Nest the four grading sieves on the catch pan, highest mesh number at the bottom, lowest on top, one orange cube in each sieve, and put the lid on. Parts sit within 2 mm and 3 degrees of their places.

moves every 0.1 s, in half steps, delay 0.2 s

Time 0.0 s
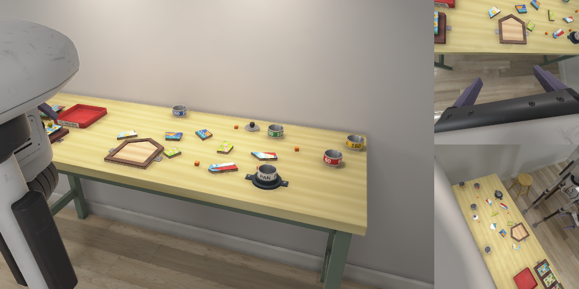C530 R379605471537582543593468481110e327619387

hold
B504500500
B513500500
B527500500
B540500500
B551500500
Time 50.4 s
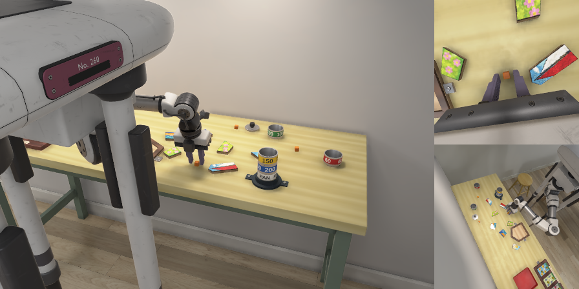C530 R483663510507597523596500472029e388601502

R500500500
R500500500500500500479
hold
hold
hold
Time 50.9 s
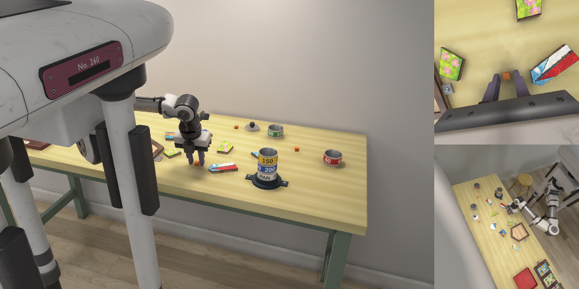C530 R483663510507597523596500472026e388601502

hold
hold
hold
R500500500500500500504
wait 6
R500482500
R500460500
R502438501
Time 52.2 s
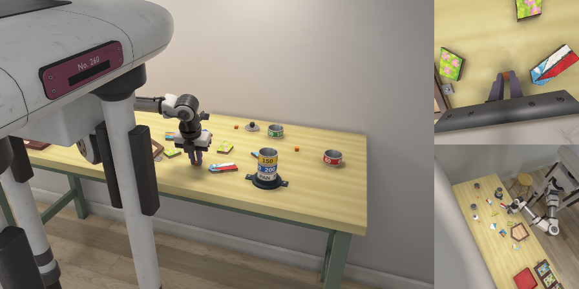C530 R483663510507597523596500472013e388601502

R509422499
R529414499500502500500
R554418501500504500500
R580438502498506499500e582458542
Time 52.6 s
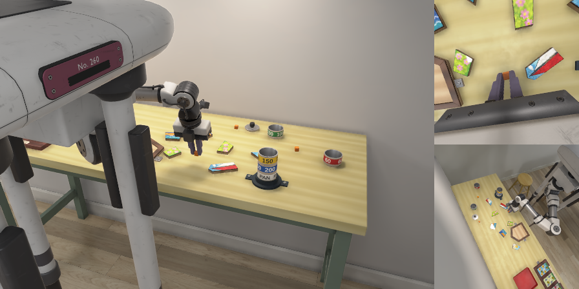C530 R484648510507597523596500472013e391593504

R596458500499506497500
R605470495499508497500
R606478487499508497500
R600480469498508499500
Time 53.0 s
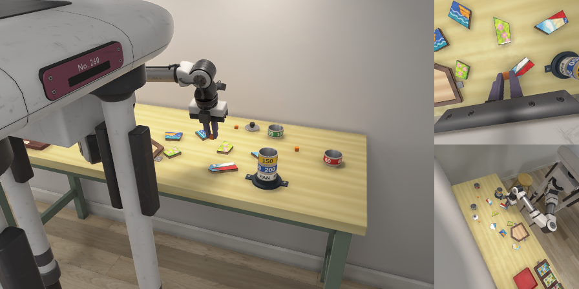C530 R502635510509597522595498468013e411587513

R592480452499510502500e608480516
R579480434499510502500e599472508
R568482423498508504500
R559490428498506504500
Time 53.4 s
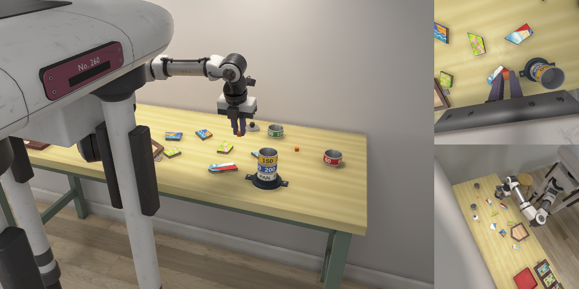C530 R521631504510597520593499462013e429584517

R555498443499506502500
R545506461
R534508477
R517506490
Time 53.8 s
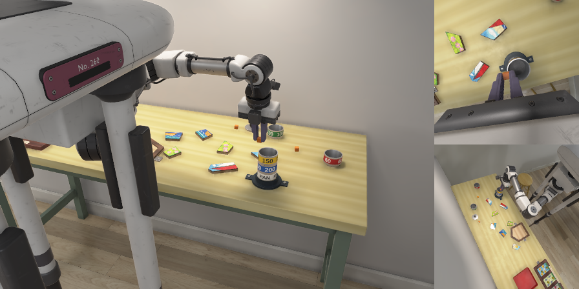C530 R536629488509598519590500457013e451581516

hold
hold
hold
hold
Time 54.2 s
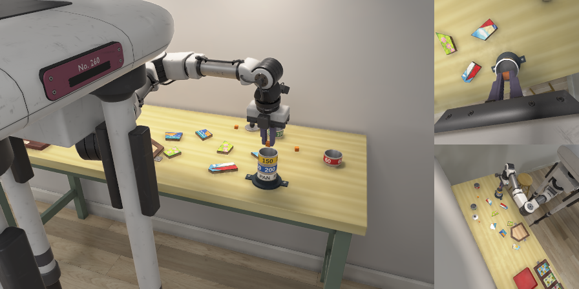C530 R539630486509598519590500457013e454581515

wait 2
R501514503
R502528505e499510502
R501536503e499514502
R500536500e499516502
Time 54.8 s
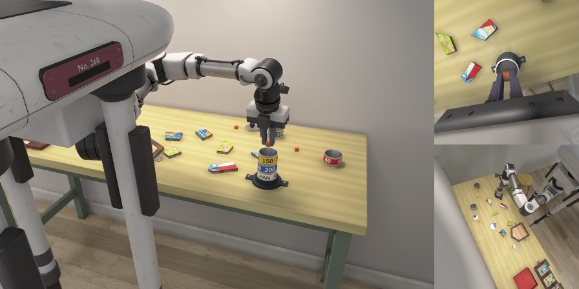C530 R539631486509598519590500457013e454582516

R500536500e499518502
R500534500e499518502
R500528500e499514502
R500520500e500506500
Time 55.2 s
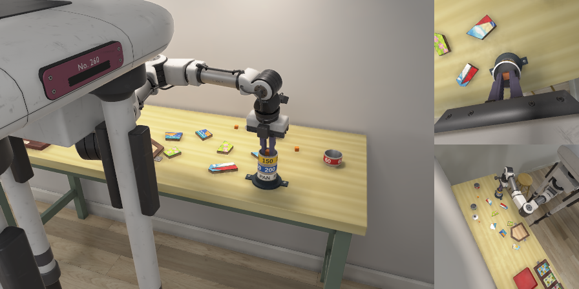C530 R540639486509598519590500457013e453585516

R500516500
R500512500
R500506500
R498504499497500501500
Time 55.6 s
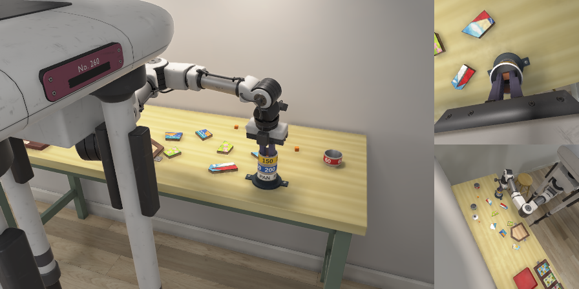C530 R540644486509598519590500457013e453587516

hold
hold
R502504501500500500510
R502504501500500500505
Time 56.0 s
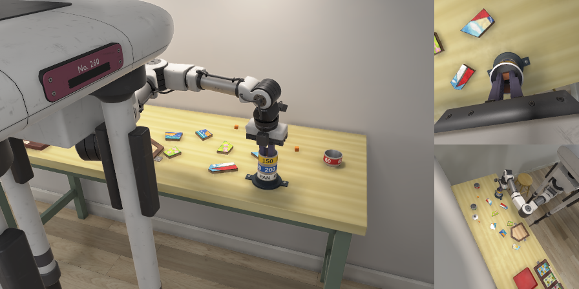C530 R539645486509598518590500457013e453588516

hold
hold
hold
hold
R500500500
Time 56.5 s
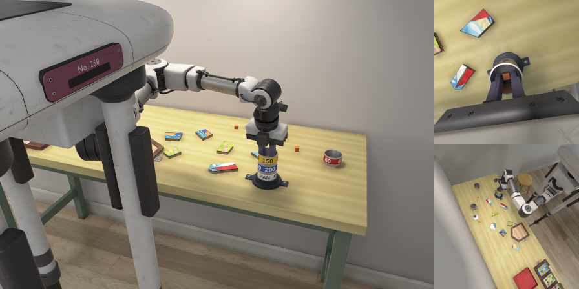C530 R540645486509598518590500457018e453588516

R500484500
R499464502
R500444504
R503438508
R506452518
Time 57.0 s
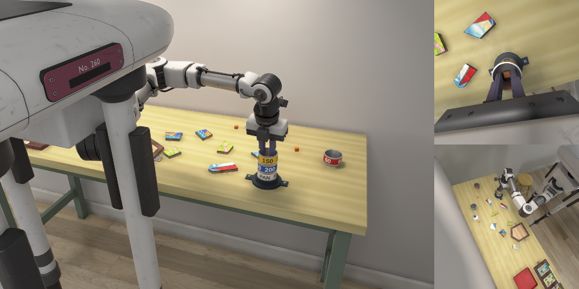C530 R539640487509598518590500457018e453586516

R506472522
R504486517e498488499
R501496507502500501500e498486499
Re500496500
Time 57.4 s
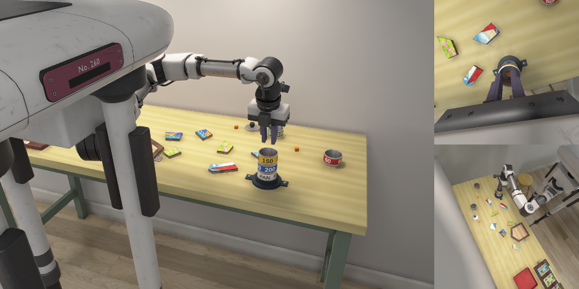C530 R540630490509598518590500457018e453582516

hold
hold
R504502517501502498540
R509504539502506496540
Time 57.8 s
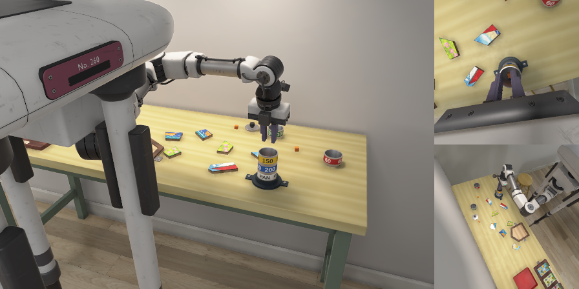C530 R540630490508598519590500457018e453581516

R514508563502508494540
R517510581505510493540e474508504
R520510596505514493536e477508503
R522510605505514493500e481512503
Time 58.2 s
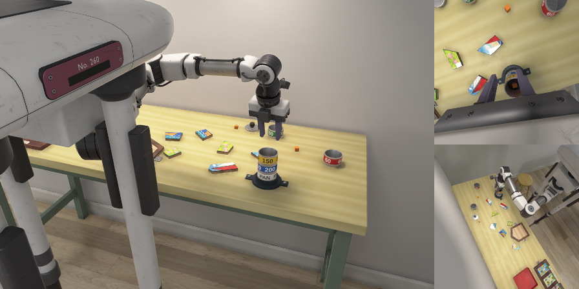C530 R543632503513597520588498452056e449583516

R523512610507514494500e486514503
R523512610508514492500e495514502
R523512608509514495500
R523516610508514497500
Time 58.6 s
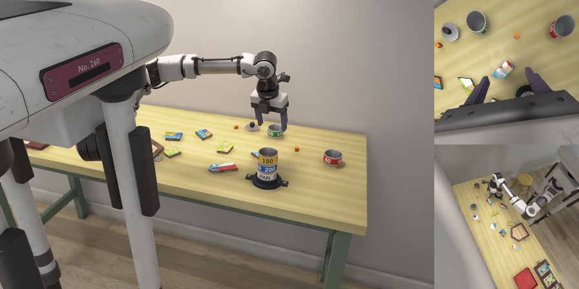C530 R548634526519596522582497443077e446586517

R522528605507512499500
R521538598507510499500e520522498
R517548581505508498500e525520498
R513552562504504500500
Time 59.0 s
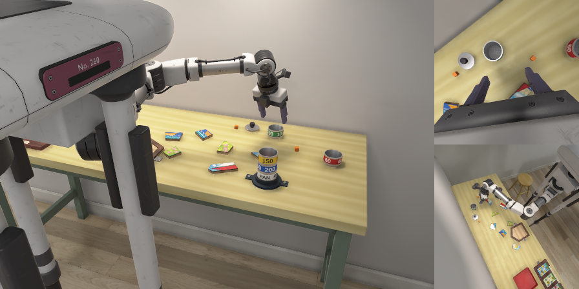C530 R551639546522595524577499436077e449589517

R509546541
R508530523
R502518510501500498500
hold
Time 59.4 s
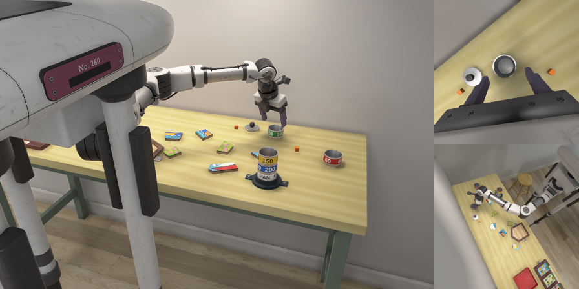C530 R554649558522594525575500434077e454594516

hold
hold
hold
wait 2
R511510511
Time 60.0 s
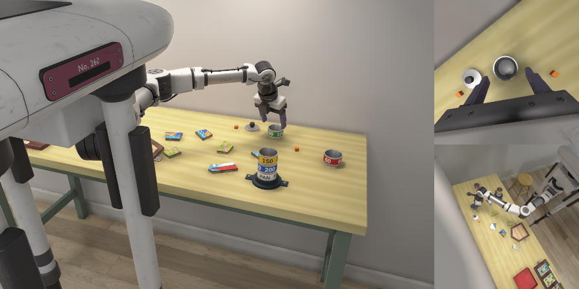C530 R554650559523594526575500434077e454596516

R517522522
R514534519
R507538509
R503538503
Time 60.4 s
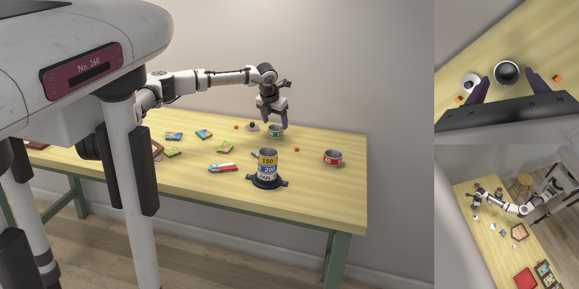C530 R556655562523594525575500434077e458598515

R502532501
R500518500
R500506500
hold
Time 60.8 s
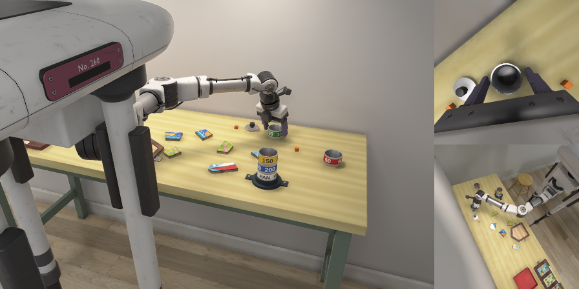C530 R556661562523594526575500434077e458601515

hold
R500500500500500500471
hold
hold
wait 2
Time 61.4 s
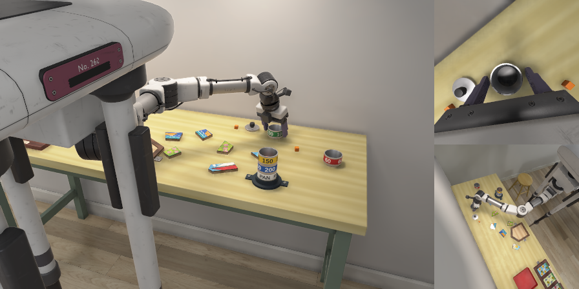C530 R556661562523594526575500434073e458602515

hold
hold
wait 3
R500484500
R500464500
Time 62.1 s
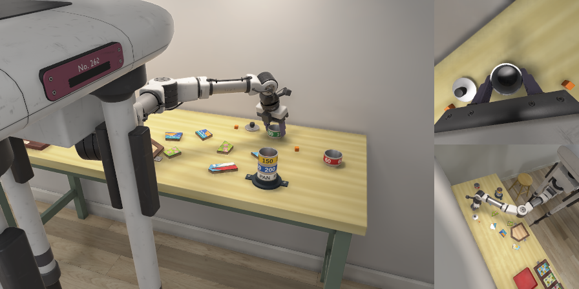C530 R556661562523594526575500434058e458602515

R499442497e498462504
R499426493
R493418475500502500500
R486422451499504502500
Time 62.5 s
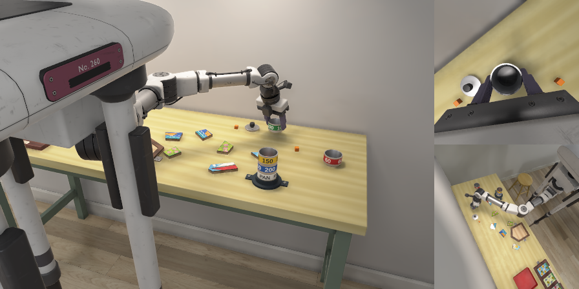C530 R556652562523594526575500434058e458598515

R479438428499506502500
R474454413499506502500e456470505
R471470405497506501500e455478504
R471480400497506501500e462484503
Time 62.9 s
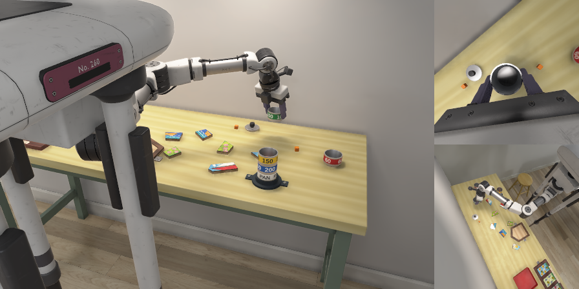C530 R552636548523594525573500431058e450588517

R472484399497508501500e469488502
R472484399497508501500e471490501
R471484400497506501500e474486500
R471484400499506502500
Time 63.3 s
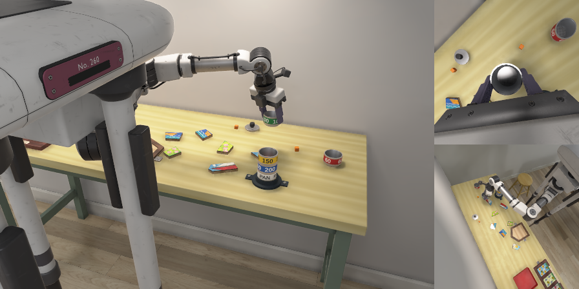C530 R547632529524594524569500428058e443586517

R472484399500508500500
R472484399500508500500
R473486401498506499500e496486498
R472492403498506499500e503484497
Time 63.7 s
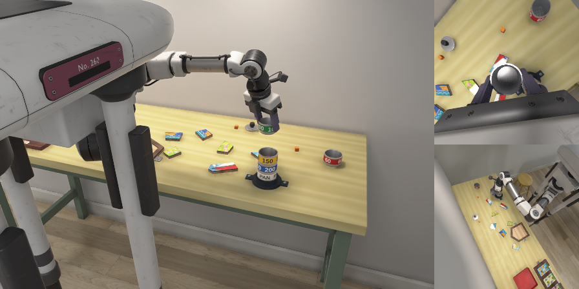C530 R541628508526594523566500425058e439583517

R476498414500504500500
R479502428500504500500
R485506448
R491508466
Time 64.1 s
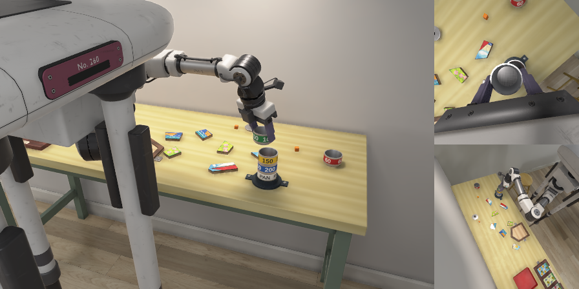C530 R535627487527594522563500422058e440580517

R494506482
R499502493
hold
hold
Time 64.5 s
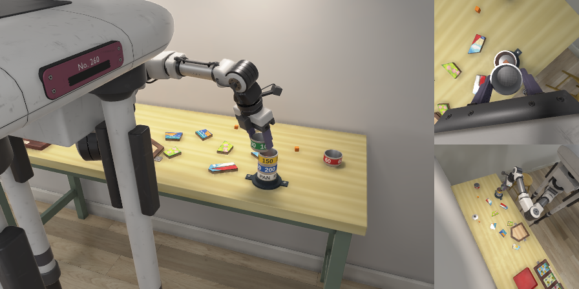C530 R534628482527594522562500422058e441580517

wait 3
R511504509
R523508518
R529514523
R527516524
